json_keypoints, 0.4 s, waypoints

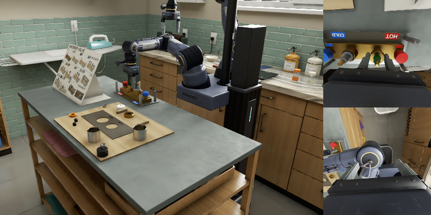R 371 70 346, 0 0 -100, 0 -100 0, 110. L 340 403 64, 0 0 -100, 99 -14 0, 42. Base. Camera -947 1272 563, 70 -60 -38, -65 -76 1
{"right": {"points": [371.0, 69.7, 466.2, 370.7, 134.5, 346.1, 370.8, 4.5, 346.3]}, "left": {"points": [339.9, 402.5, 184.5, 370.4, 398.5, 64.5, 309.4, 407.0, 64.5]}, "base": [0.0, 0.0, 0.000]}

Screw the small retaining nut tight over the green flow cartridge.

{"right": {"points": [371.1, 70.1, 466.3, 371.0, 135.0, 346.2, 371.0, 5.0, 346.3]}, "left": {"points": [339.5, 401.9, 184.9, 353.2, 381.1, 64.9, 327.7, 423.9, 64.9]}, "base": [0.5, 0.1, 0.000]}
